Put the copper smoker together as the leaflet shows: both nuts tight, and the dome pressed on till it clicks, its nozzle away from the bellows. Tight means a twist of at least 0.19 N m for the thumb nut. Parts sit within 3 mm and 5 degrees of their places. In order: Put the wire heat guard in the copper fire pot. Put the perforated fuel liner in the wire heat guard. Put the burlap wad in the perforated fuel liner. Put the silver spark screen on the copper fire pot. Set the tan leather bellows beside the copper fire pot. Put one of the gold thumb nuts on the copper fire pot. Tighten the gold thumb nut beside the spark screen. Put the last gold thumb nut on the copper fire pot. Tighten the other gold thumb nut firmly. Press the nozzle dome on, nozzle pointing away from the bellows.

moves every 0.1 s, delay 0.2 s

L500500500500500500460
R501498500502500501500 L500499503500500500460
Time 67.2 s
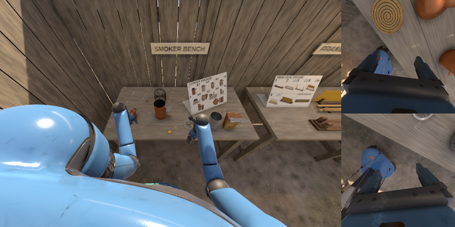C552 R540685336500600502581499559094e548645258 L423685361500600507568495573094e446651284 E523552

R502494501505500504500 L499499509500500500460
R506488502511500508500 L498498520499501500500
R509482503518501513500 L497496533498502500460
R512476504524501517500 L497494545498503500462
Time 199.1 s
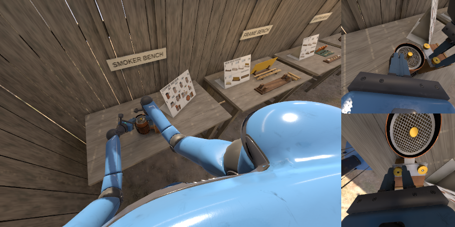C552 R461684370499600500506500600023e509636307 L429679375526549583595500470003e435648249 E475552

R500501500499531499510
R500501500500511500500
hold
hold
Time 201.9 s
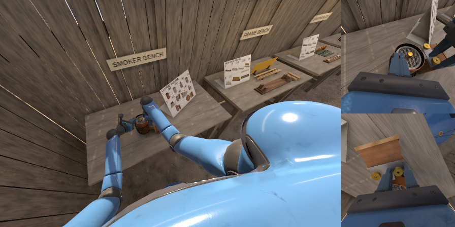C552 R461684370500600499515499401033e509636307 L429679375526550583595500470003e435648249 E475552

R500500500500446501500
R500500500500446501500
R500500501501446500500
R500500501501447500500
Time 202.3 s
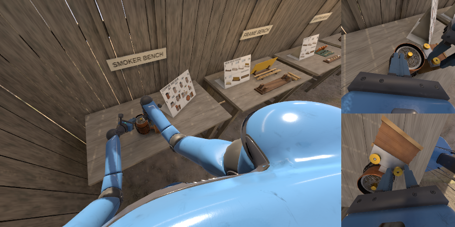C552 R461684370500600499583500444033e509636307 L429679375526549583595500470003e435648249 E475552

R500500500500447501500
R500500500500450501500
R500500500500469500500
R500500500500489500500
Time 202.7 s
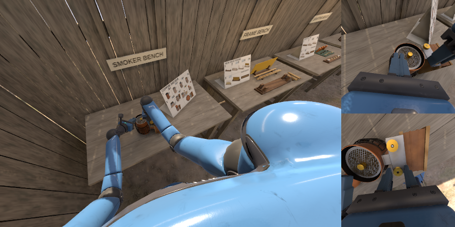C552 R461684370499600500598501522033e509636307 L429679375526549583595500470003e435648249 E475552

hold
R500500500500500500467
hold
hold
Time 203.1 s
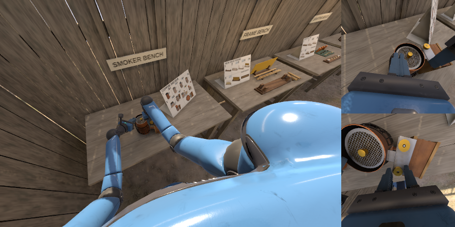C552 R461684370499600500592501540033e509636307 L429679375526550583595500470003e435648249 E475552

hold
hold
hold
R500500501500523500500
R500500501500546500500
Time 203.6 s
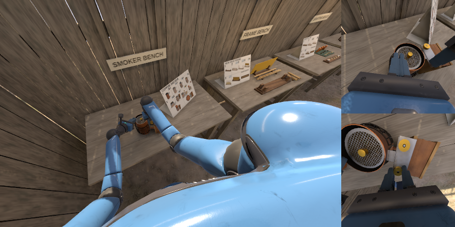C552 R461684370500600500592501540023e509636307 L429679375526550583595500470003e435648249 E475552

R500500501500554499500
R500500501500554499500
R500500501500554500500
R500500501500554500500
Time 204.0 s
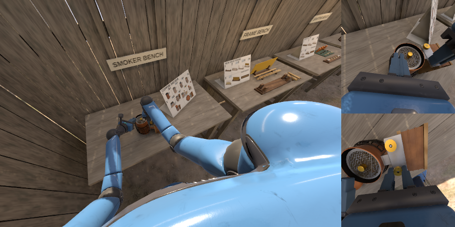C552 R461684370500600500597500476023e509636307 L429679375526549583595500470003e435648250 E475552

R500500501499554499500
R500500500499554499500
R500500500500554500500
R500500500499553500500
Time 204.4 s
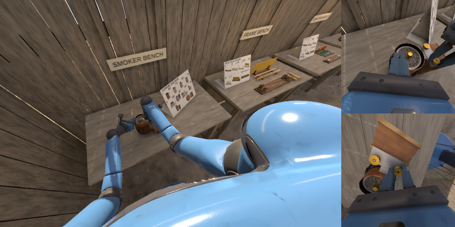C552 R461684370500600500548500412023e509636307 L429679375526549583595500470003e435648249 E475552

R501500500499553500500
R501500500499554499500
R500500500499555499500
R500500500499554500500
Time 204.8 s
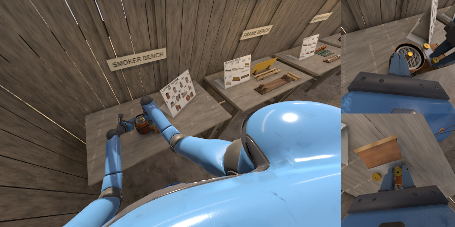C552 R461684370499600500469500405023e509636307 L429679375526550583595500470003e435648249 E475552

R500500499500553500500
R500500499500554500500
R500500500499554500500
R500500500499554500500
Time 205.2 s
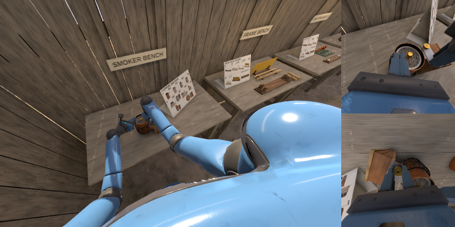C552 R461684370500600500409500458023e509636307 L429679375526550583595500470003e435648249 E475552

R500500500500554500500
R500500500500554500500
R500500500499554500500
R500500500499553500500
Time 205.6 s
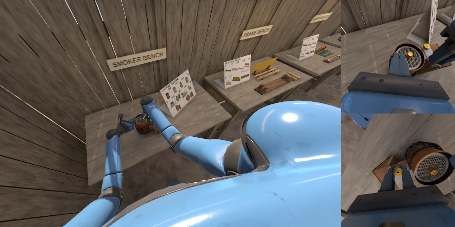C552 R461684370500600500408500539023e509636307 L429679375526549583595500470003e435648249 E475552

R499500500500554499500
R499500500500554499500
R499500500500554500500
R499500501500554500500
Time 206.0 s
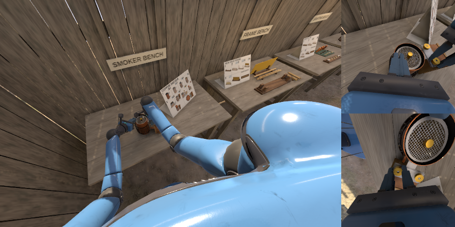C552 R461684370500600500466500594023e509636307 L429679375526549583595500470003e435648249 E475552

R499500501499554500500
R499500501500550500515
R499500501500531500510
hold
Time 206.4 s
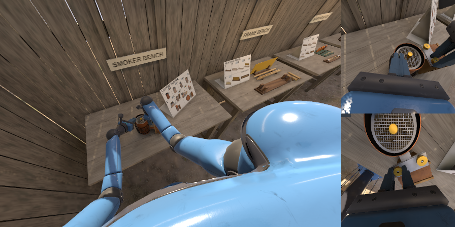C552 R461684370500600500545500589023e509636307 L429679375526549583595500470003e435648250 E475552

hold
R499500501500500500500
hold
R500500500500496500500
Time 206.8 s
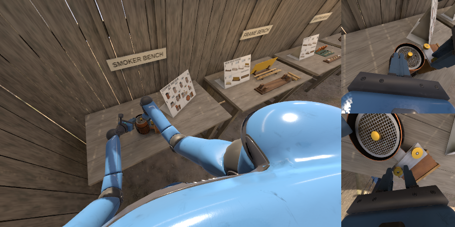C552 R461684370500600500560500580033e509636307 L429679375526549583595500470003e435648249 E475552

R500500500500477500500
R500501500500457500500
R500500500500448500500
R500500500500446500500
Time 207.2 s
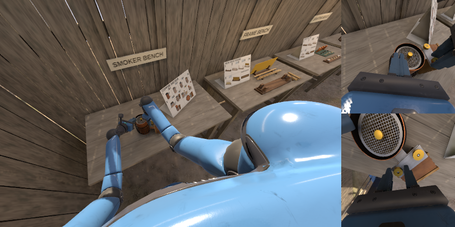C552 R461685370500600500539500592033e509636307 L429679375526549583595500470003e435648249 E475552

R500500500500446500500
R500500500500446500500
R500500500499446500500
R500500500499446500500
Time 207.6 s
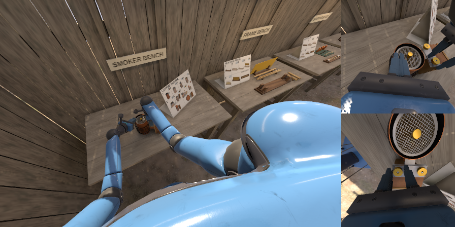C552 R461685370500600500450500587033e509636307 L429679375526549583595500470003e435648249 E475552

R500500501500446501500
R500500501500447501500
R500500500500447500500
R500500500500446500500
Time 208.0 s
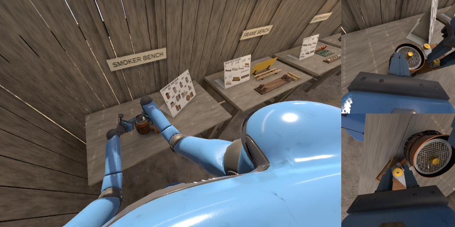C552 R461685370499600499403500523033e509636307 L429679375526549583595500470003e435648249 E475552

R500500500500446500500
R500500500500446500500
R500500500500446500500
R500500500500446500500
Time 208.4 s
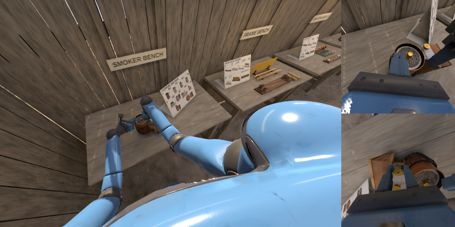C552 R461685370500600499412500453033e509636307 L429679375526549583595500470003e435648249 E475552

R500500500500446501500
R500500500500446501500
R500500501500446500500
R500500501500446500500
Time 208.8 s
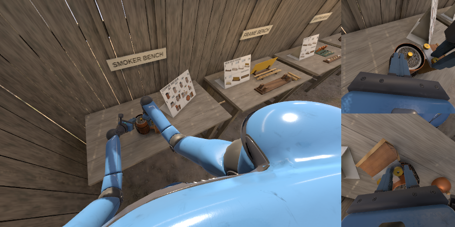C552 R461685370499600499475499403033e509636307 L429679375526549583595500470003e435648249 E475552

R500500500500447500500
R500500500501447500500
R499500500500446501500
R500500500500446501500
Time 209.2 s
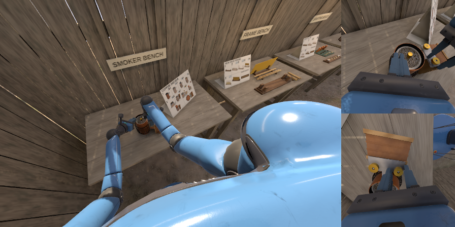C552 R461685370500600499553499415033e509636307 L429679375526549583595500470003e435648249 E475552

R500500501500446500500
R500500500500446500500
R500500500500446500500
R500500500500450501500
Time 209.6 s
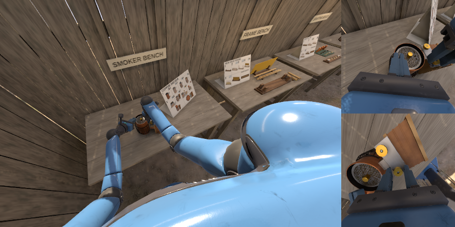C552 R461685370500600499598500482033e509636307 L429679375526549583595500470003e435648249 E475552

R500500500500469501500
hold
hold
R499500501500500500467
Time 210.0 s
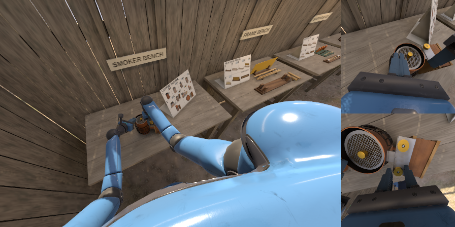C552 R461685370500600499592501539033e509636307 L429679375526549583595500470003e435648249 E475552

hold
R500500500
hold
hold
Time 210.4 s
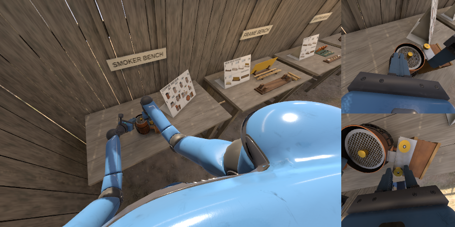C552 R461685370499600499592501539029e509636307 L429679375526549583595500470003e435648249 E475552

hold
hold
hold
R500500500500523499500
R500500500500546499500
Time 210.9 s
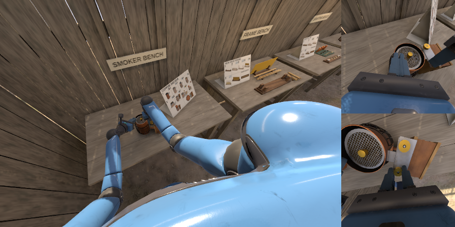C552 R461685370499600499592501539023e509636307 L429679375526549583595500470003e435648249 E475552

R500500500500553499500
R500500500500553499500
R500500500500554499500
R500500500500554499500
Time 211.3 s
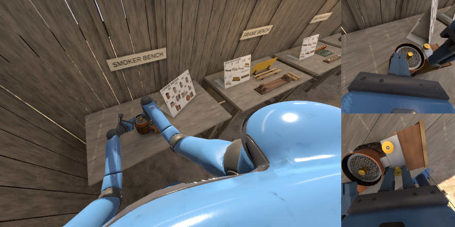C552 R461685370499600500590501457023e509636307 L429679375526550583595500470003e435648249 E475552

R500500500500554499500
R500500500499554499500
R499500500499554499500
R499500500499554500500
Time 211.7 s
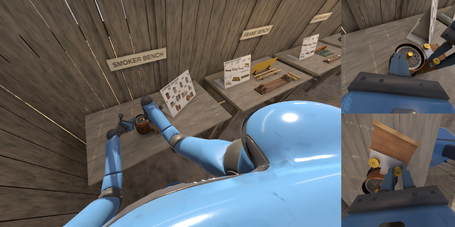C552 R461685370500600500539500408023e509636307 L429679375526549583595500470003e435648249 E475552

R499500500499553500500
R499500501499553500500
R499500501499554500500
R499500501500554500500
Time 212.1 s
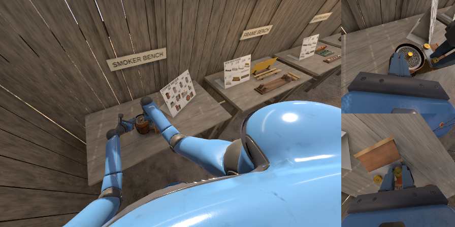C552 R461685370500600500459500409023e509636307 L429679375526549583595500470003e435648249 E475552

R499500501500554500500
R500500501500554500500
R500500501500554500500
R500500501500554500500
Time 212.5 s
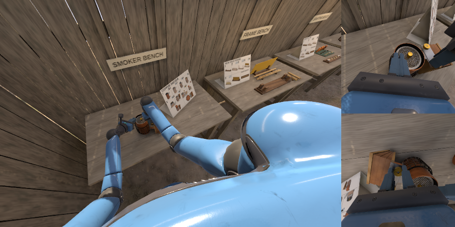C552 R461685370500600500405500468023e509636307 L429679375526549583595500470003e435648249 E475552

R500500501500554500500
R500500501500554500500
R500500501500554500500
R500500501499554500500
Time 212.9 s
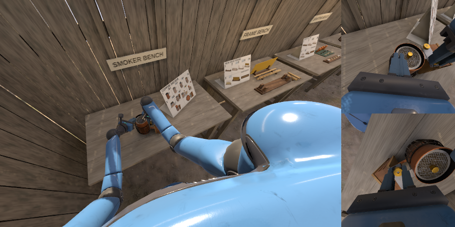C552 R461685370500600500417500556023e509636307 L429679375526549583595500470003e435648250 E475552

R500500501499554500500
R500500501500554499500
R500500500500554499500
R500500500500554500500
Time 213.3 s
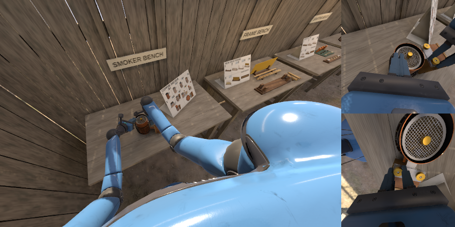C552 R461685370500600500475500597023e509636307 L429679375526549583595500470003e435648249 E475552

R500500500499554500500
R500500500499550500515
R500500500500531500510
hold
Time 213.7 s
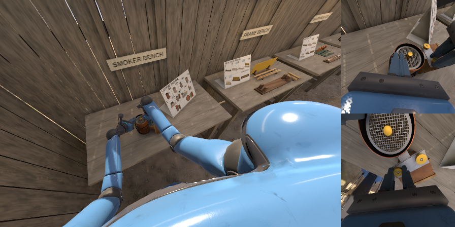C552 R461685370500600500557500582023e509636307 L429679375526549583595500470003e435648249 E475552

R500500500499501500500
hold
R500500500500500500500
R500501500500496500500
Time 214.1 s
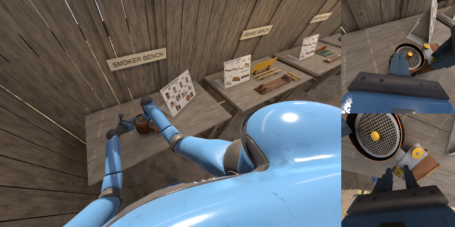C552 R461685370500600499560501580033e509636307 L429679375526549583595500470003e435648249 E475552

R500501500500477500500
R500500500500457500500
R500500500500448500500
R499500501500446500500
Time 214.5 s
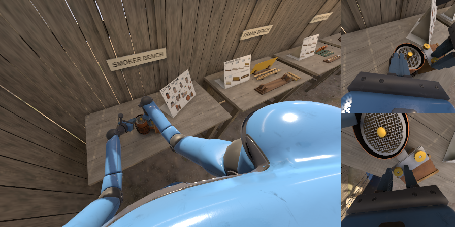C552 R461685370500600499530501595033e509636307 L429679375526549583595500470003e435648249 E475552

R499500501500446500500
R500500500500446501500
R500500500500446501500
R500500500500447500500
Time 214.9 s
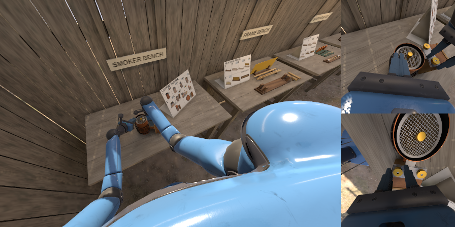C552 R461685370500600499441500581033e509636307 L429679375526549583595500470003e435648249 E475552

R500500500500447500500
R500500500500446500500
R500500500500446500500
R500500500500446500500
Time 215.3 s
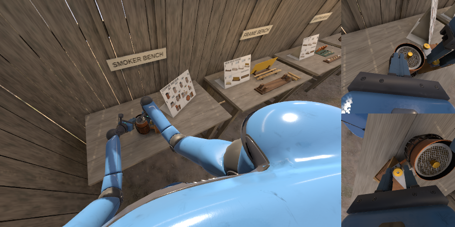C552 R461685370500600500403500523033e509636307 L429679375526549583595500470003e435648249 E475552

R500500500500446500500
R500500500500446500500
R500500500500446501500
R500500501500446501500
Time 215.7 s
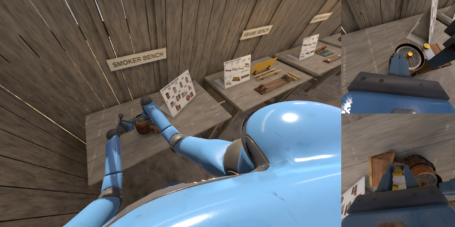C552 R461685370500600500417500444033e509636307 L429679375526549583595500470003e435648249 E475552

R500500501500447500500
R499500500500447500500
R499500500500446500500
R500500500500446500500
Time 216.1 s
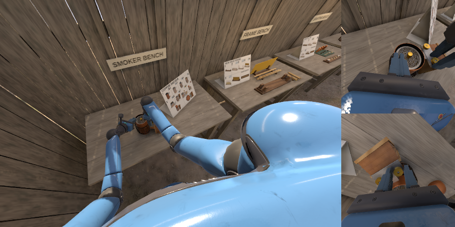C552 R461685370500600499484499401033e509636307 L429679375526549583595500470003e435648249 E475552

R500500500500446500500
R500500500500446500500
R500500500500446501500
R500500500500446501500
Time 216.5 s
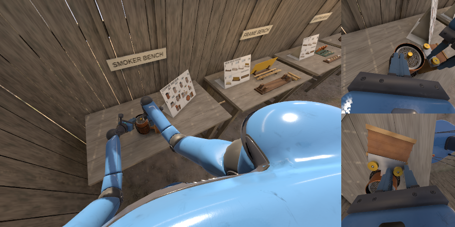C552 R461685370500600499562499422033e509636307 L429679375526549583595500470003e435648249 E475552

R500500501501447500500
R500500501501446500500
R500500500500446500500
R500500500500450500500
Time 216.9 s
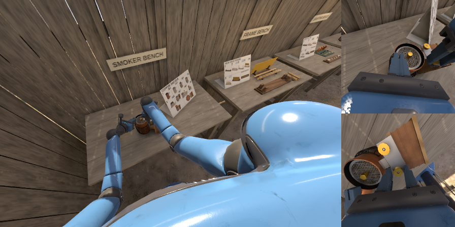C552 R461685370500600500600500492033e509636307 L429679375526549583595500470003e435648249 E475552

R499500500500469500500
hold
hold
R500500500500500500467
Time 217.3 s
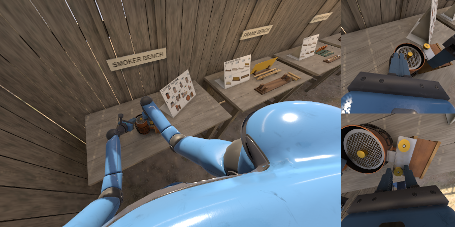C552 R461685370500600500592500539033e509636307 L429679375526549583595500470003e435648249 E475552

hold
hold
hold
hold
hold
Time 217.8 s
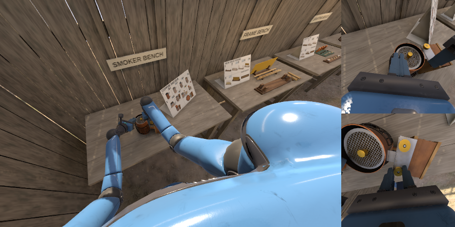C552 R461685370500600500592500539023e509636307 L429679375526549583595500470003e435648249 E475552

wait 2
R500500501500523501500
R500500501500546500500
R500500501500553500500
R500500500500553500500
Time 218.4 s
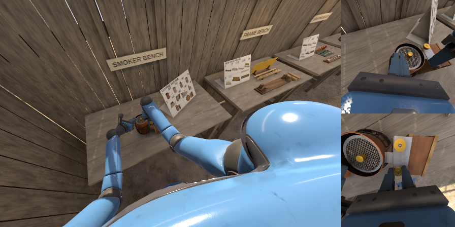C552 R461685370500600500600500506023e509636307 L429679375526549583595500470003e435648249 E475552

R500500500500554500500
R500500500500554500500
R500500500500554500500
R500500500500554500500
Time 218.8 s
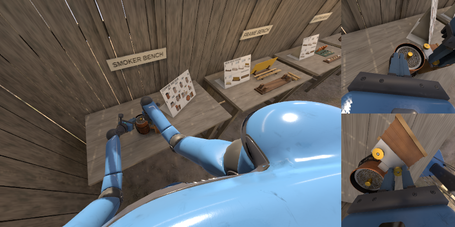C552 R461685370500600500573500431023e509636307 L429679375526549583595500470003e435648249 E475552

R500500500500554500500
R500500500500554500500
R500500500499554500500
R500500500499554500500
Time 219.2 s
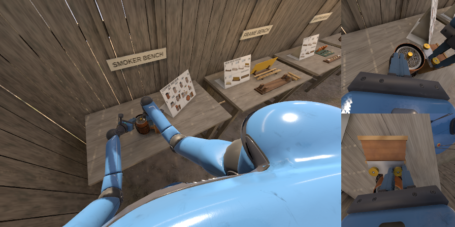C552 R461685370500600500499500400023e509636307 L429679375526549583595500470003e435648249 E475552

R500500500499554500500
R500500500499554500500
R500500500499554500500
R500500500499554500500
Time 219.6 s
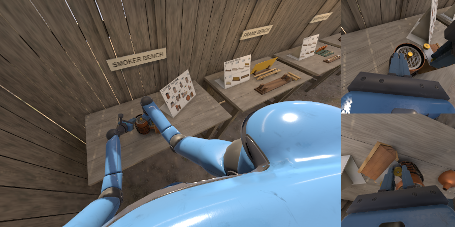C552 R461685370500600500426500433023e509636307 L429679375526549583595500470003e435648249 E475552

R500500500499554500500
R500500500499554500500
R500500500499554500500
R500500500499553500500
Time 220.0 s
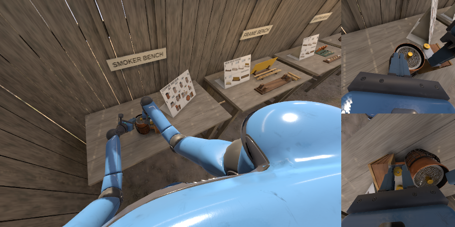C552 R461685370500600500400500509023e509636307 L429679375526549583595500470003e435648249 E475552

R500500500500553500500
R500500500500554499500
R499500500500554499500
R499500500500554500500
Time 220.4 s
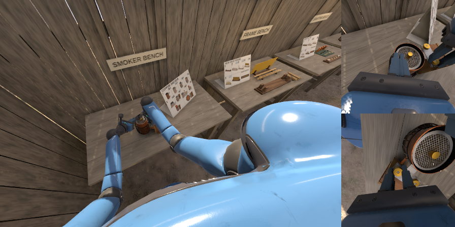C552 R461685370500600500438500579023e509636307 L429679375526549583595500470003e435648249 E475552

R500500500499554500500
R500500500499554500500
R500500500500554500500
R499500500499550500514
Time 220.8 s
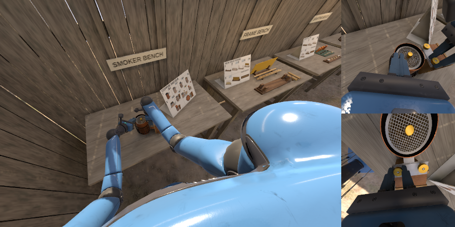C552 R461685370500600500516500599023e509636307 L429679375526549583595500470003e435648249 E475552

R499500500499531500510
R499500500500511500500
hold
hold
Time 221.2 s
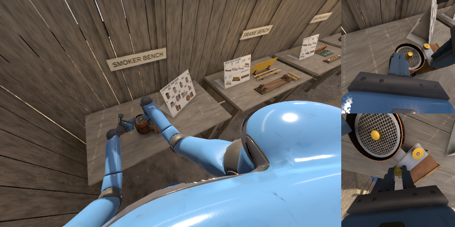C552 R461685370500600500560500580028e509636307 L429679375526550583595500470003e435648249 E475552

hold
R501500501500496500500
R501500501500477500500
R500500500500457500500
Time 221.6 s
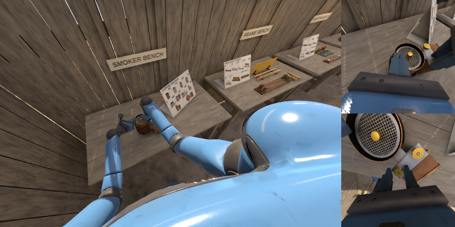C552 R461685370500600500558500581033e509636307 L429679375526549583595500470003e435648249 E475552

R499500500500449500500
R500500500500447500500
R500500500500446500500
R500501500500447500500
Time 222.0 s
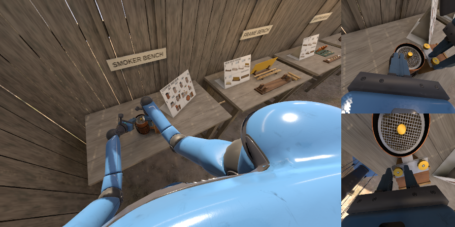C552 R461685370500600500490500600033e509636307 L429679375526549583595500470003e435648249 E475552

R500501500500447500500
R500500500500447500500
R500500501500447500500
R500500501500446500500
